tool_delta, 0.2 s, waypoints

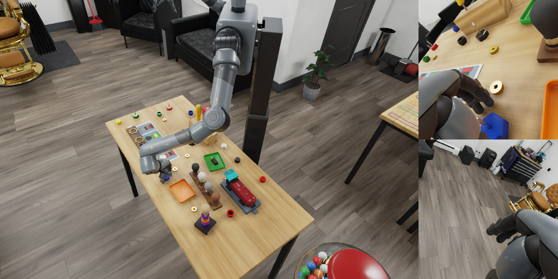R -254 521 1645, 0 100 0, -99 0 17, 96, tips 17 -13 122, 29 106 123, 6 107 125, -18 107 121. L -207 1048 826, 0 100 0, -20 0 -98, 58, tips 17 -9 124, 27 -83 125, 6 -84 125, -13 -41 67. Base. Camera 1064, 1 69 72, 100 -1 0

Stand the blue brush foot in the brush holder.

R500500500t500500500i500500500 L504504496500500499490t500495500i500505500m500505500r500500500 B500500500
